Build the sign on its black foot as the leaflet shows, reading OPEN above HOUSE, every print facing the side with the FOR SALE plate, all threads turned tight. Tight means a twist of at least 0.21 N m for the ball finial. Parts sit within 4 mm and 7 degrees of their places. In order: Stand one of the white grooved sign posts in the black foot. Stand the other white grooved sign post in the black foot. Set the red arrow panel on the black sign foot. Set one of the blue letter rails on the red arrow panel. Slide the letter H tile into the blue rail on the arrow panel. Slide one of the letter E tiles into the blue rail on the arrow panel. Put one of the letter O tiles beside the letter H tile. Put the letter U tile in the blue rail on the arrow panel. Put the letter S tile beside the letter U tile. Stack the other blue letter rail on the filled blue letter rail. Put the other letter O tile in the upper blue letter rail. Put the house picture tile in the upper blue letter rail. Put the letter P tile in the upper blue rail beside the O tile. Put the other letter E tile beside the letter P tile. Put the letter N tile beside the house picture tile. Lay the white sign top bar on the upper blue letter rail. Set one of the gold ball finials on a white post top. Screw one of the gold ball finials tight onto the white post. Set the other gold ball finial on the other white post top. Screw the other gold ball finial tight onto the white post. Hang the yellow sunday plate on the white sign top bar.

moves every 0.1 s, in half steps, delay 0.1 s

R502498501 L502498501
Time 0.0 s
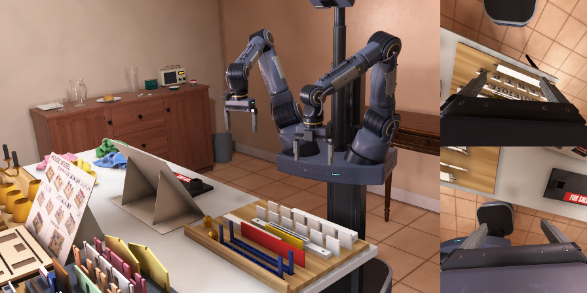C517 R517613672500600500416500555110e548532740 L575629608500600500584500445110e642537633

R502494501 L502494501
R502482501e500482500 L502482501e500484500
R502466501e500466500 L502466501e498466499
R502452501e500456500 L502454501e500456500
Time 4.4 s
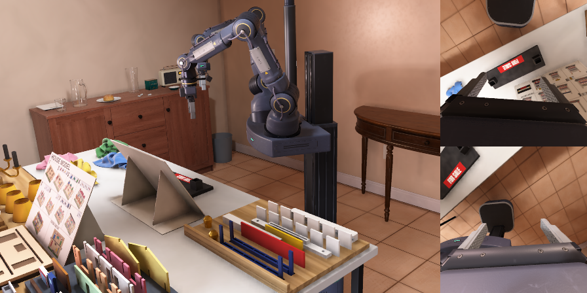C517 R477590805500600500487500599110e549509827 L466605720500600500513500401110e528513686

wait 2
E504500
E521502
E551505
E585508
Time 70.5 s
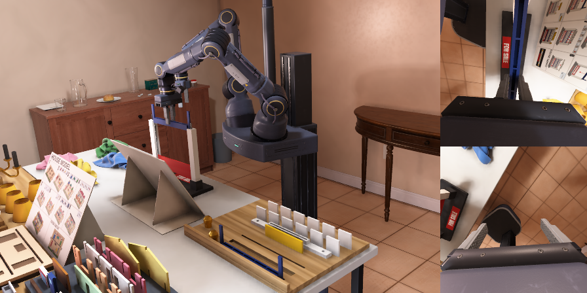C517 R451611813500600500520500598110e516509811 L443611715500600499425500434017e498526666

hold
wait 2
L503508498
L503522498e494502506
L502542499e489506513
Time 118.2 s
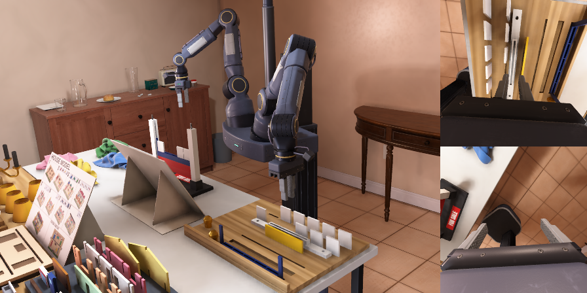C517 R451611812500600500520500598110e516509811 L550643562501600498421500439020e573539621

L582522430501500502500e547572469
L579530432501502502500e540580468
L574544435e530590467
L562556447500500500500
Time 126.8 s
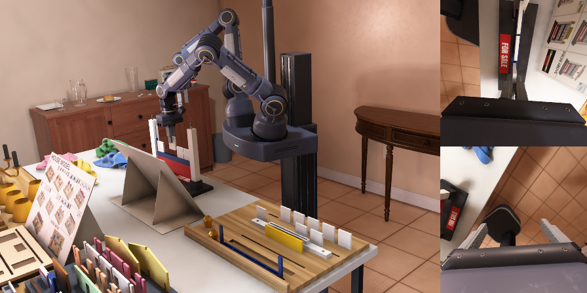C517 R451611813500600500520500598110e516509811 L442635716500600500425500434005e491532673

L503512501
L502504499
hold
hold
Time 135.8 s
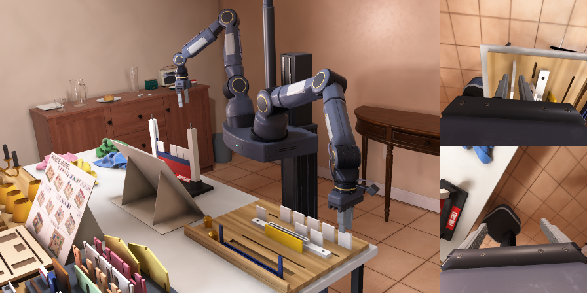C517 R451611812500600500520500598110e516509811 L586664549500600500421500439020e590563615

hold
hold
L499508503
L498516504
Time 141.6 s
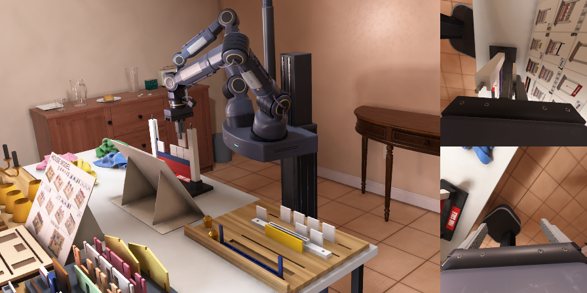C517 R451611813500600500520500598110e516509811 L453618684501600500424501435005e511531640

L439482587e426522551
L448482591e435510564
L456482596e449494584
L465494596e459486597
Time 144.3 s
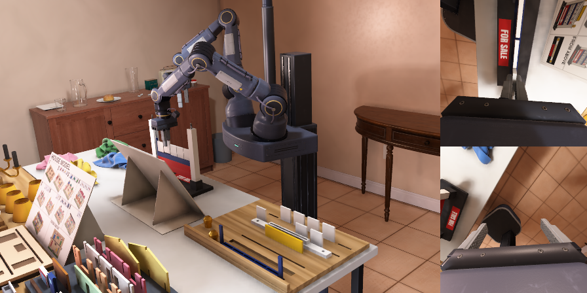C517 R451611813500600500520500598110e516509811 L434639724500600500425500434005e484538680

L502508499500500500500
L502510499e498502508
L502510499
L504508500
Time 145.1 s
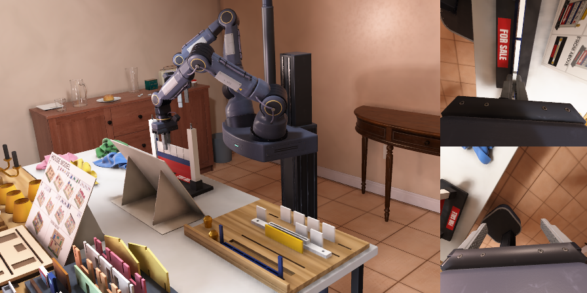C517 R451611813500600500520500598110e516509811 L434643724500600500425500434005e483540681

L503500498500500500515
hold
hold
hold
L502498499
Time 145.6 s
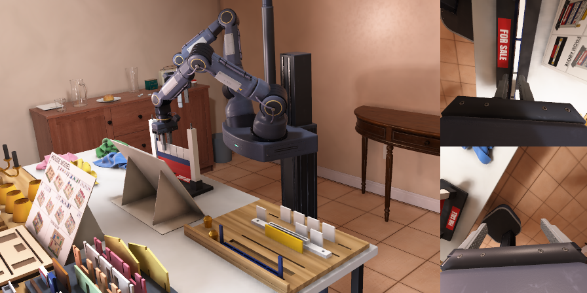C517 R451611813500600500520500598110e516509811 L435643724500600500425500434020e483540681

L502488499
L502476499
L502456499
L503438494
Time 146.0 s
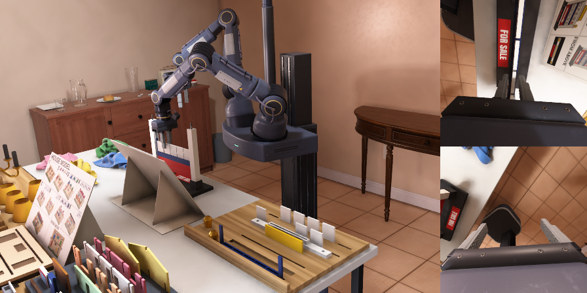C517 R451611813500600500520500598110e516509811 L434638724500600500425500434020e485537681

L505428472
L504430442
L504454415
L507480399
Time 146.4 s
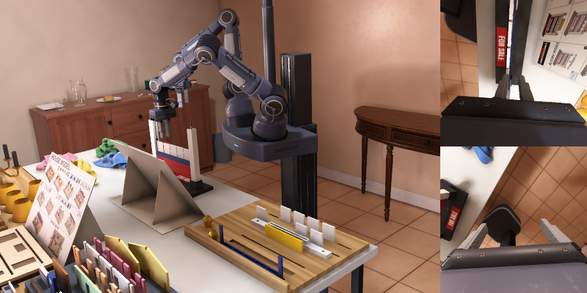C517 R451611813500600500520500598110e516509811 L435625713500600500425500434020e492530672

L510498393500502500500
L511508395
L520514397
L526514396
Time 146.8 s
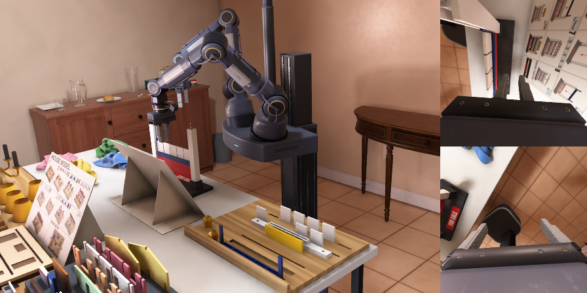C517 R451611813500600500520500598110e516509811 L437626690500600500424500435020e498529660

L532514394
L536516397500502500500
L539516402
L542516400
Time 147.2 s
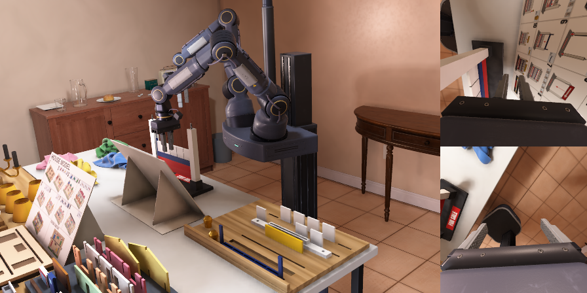C517 R451611813500600500520500598110e516509811 L444630668500600500423500436020e507528649

L544516404
L548516402
L547516404
L547516404500502500500
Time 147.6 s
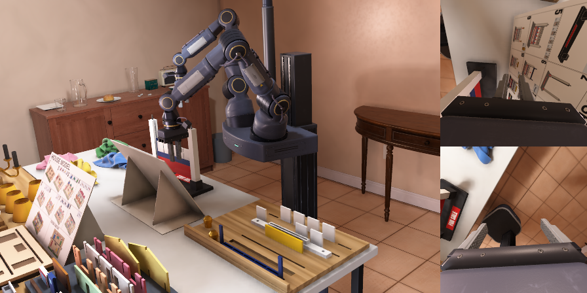C517 R451611813500600500520500598110e516509811 L454634646500600500424500436020e516527640

L548516406
L548514406
L549516408
L551518404497502499500
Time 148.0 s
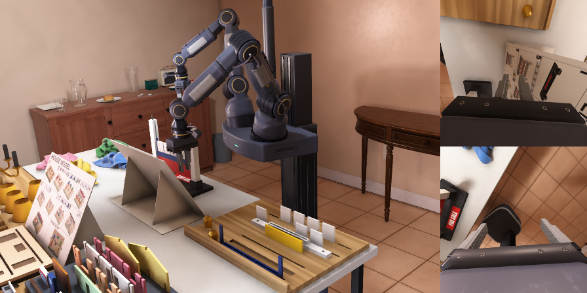C517 R451611813500600500520500598110e516509811 L464637626500600501423500436020e524529633

L552516406
L552514409
L552516409
L552516409
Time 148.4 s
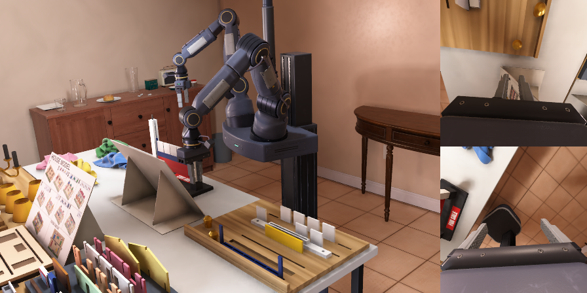C517 R451611812500600500520500598110e516509811 L475641605500600500422500437020e530532627

L553516408500502500500
L552516406
L552516406e532536463
L553516410e536542461
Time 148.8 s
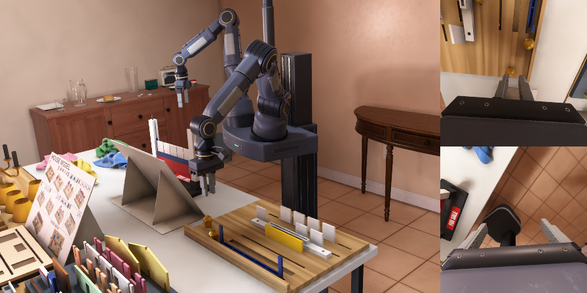C517 R451611812500600500520500598110e516509811 L486645585500600500422500438020e537538620

L553516408
L552518409e529548465
L550518410498502501500e530556464
L553520410
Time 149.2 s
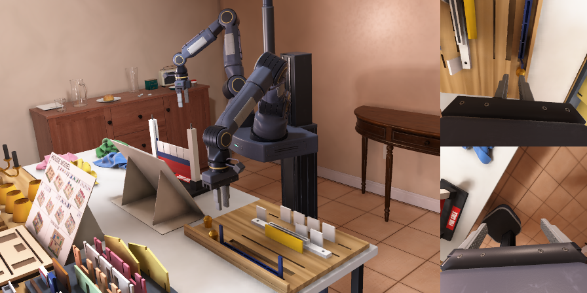C517 R451611812500600500520500598110e516509811 L497649564500600500421500438020e543549612

L551524411
L549530412e510574469
L546542419e506590467
L543554425
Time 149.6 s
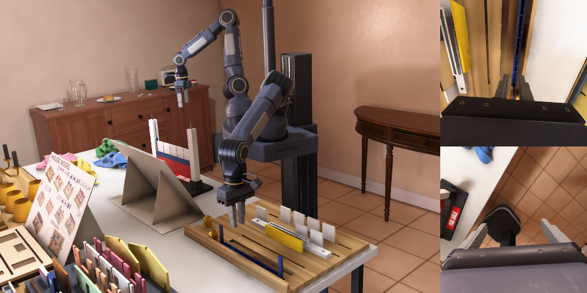C517 R451611812500600500520500598110e516509811 L507656545500600500421500439020e546566605

L531560450
L514558476
L504544491
L501526497
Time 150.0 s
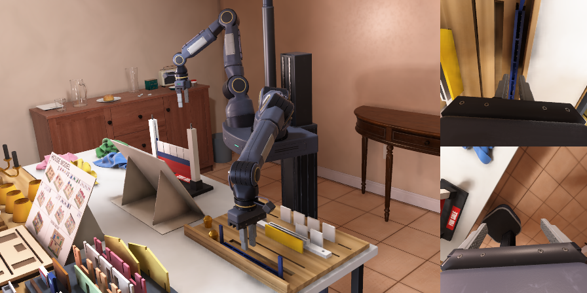C517 R451611812500600500520500598110e516509811 L512669538500600500421500439020e544581603

L500510500
hold
L499498503500502500500
hold
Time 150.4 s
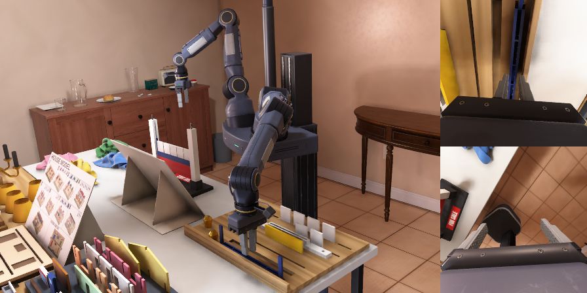C517 R451611812500600500520500598110e516509811 L512670537500600500421500439020e543582603

L501498502500500500500
hold
L503498505
L502502508
L502504508
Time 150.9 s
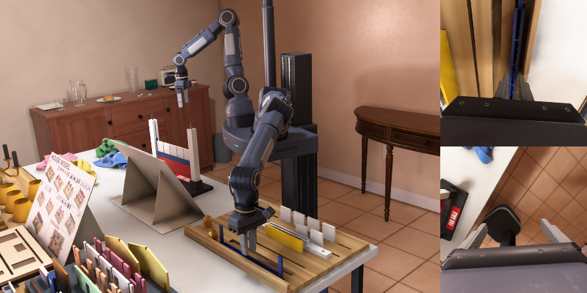C517 R451611812500600500520500598110e516509811 L512671538500600500421500439020e544581603

L503506505
L502506503
L502508503500502500500
L501508502
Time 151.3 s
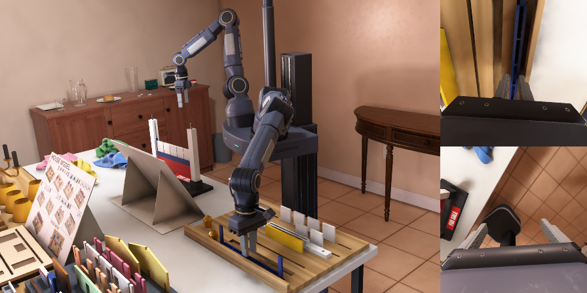C517 R451611812500600500520500598110e516509811 L512673538500600500420500439020e544582603

L500508500
L497506499
L497508499
L498508501
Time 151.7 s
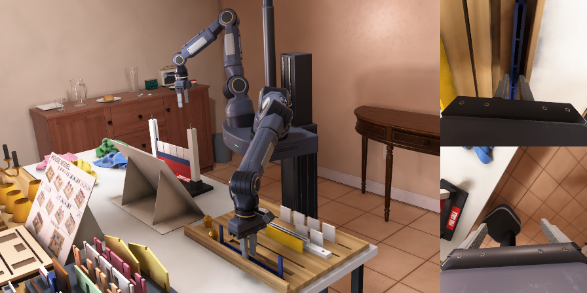C517 R451611812500600500520500598110e516509811 L511675538500600500420500440020e543585603

L501508502
L501508502
L501508502
L501506502
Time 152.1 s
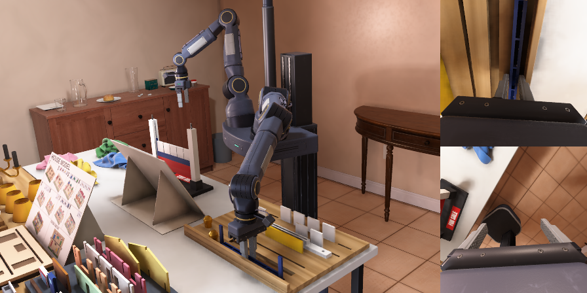C517 R451611812500600500520500598110e516509811 L511677538500600500420500440020e542587603

L501504502
hold
hold
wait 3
L500496504
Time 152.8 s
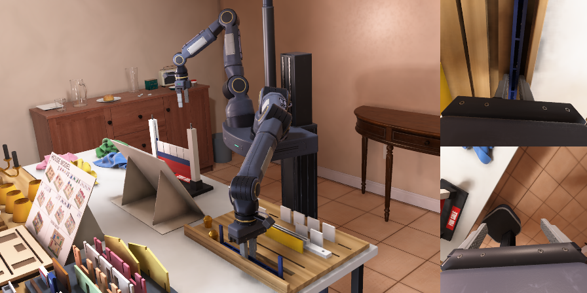C517 R451611812500600500520500598110e516509811 L511678538500600500420500440020e542587603

hold
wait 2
L499498503500500500480
hold
L501498502
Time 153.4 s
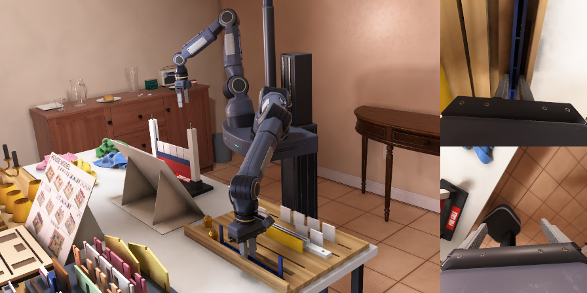C517 R451611812500600500520500598110e516509811 L511678538500600500420500440020e542587603

hold
hold
hold
L502494503
L502484503
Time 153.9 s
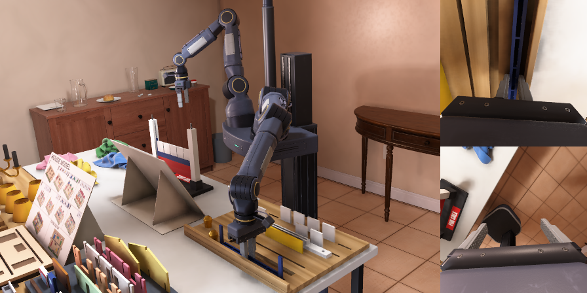C517 R451611812500600500520500598110e516509811 L511678538500600500420500440017e542586603

L501472502
L503458501
L499444510
L492426523
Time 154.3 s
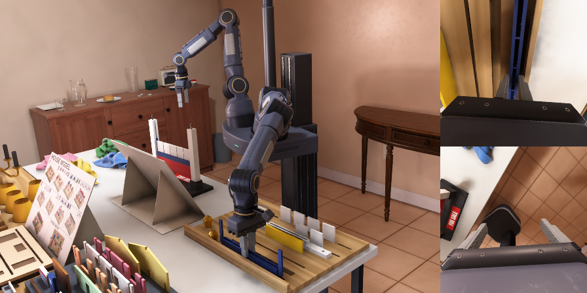C517 R451611812500600500520500598110e516509811 L511670539500600500420500440017e544579603

L484418544
L476424567
L470434584
L467442592502498499500
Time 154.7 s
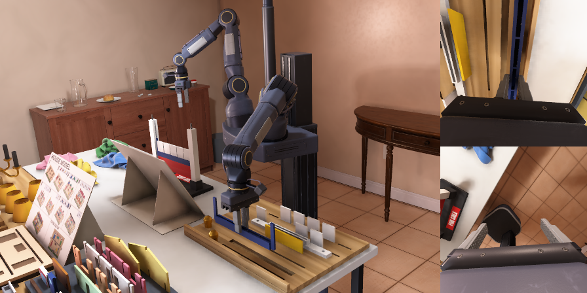C517 R451611812500600500520500598110e516509811 L506654552500600499420500440017e548559607

L463448597
L462454600
L462458600
L462460602501498502500
